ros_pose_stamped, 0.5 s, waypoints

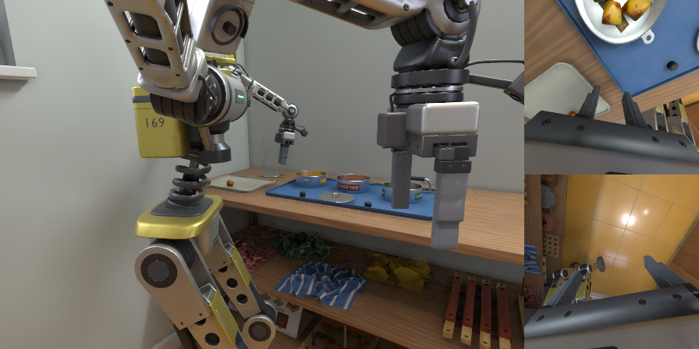R 376 -413 212, 0 0 -100, 0 -100 0, 110. L 188 530 120, -17 -13 -98, 27 -96 8, 40. Base. Camera 239 -756 332, -10 97 -20, 99 10 -4
right_pose: {position: {x: 0.3760, y: -0.4132, z: 0.2118}, orientation: {x: 1.000, y: 0.000, z: 0.000, w: 0.000}}
right_gripper: {position: 0.1100}
left_pose: {position: {x: 0.1882, y: 0.5298, z: 0.1199}, orientation: {x: 0.986, y: 0.130, z: -0.094, w: 0.054}}
left_gripper: {position: 0.0396}
base: {forward: 0.0000, left: 0.0000, turn_left: 0.000}

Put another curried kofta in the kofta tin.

right_pose: {position: {x: 0.3761, y: -0.4132, z: 0.2120}, orientation: {x: 1.000, y: 0.000, z: 0.000, w: 0.000}}
left_pose: {position: {x: 0.0466, y: 0.5534, z: 0.0936}, orientation: {x: 0.956, y: 0.239, z: -0.157, w: 0.063}}
base: {forward: 0.0001, left: 0.0000, turn_left: 0.000}
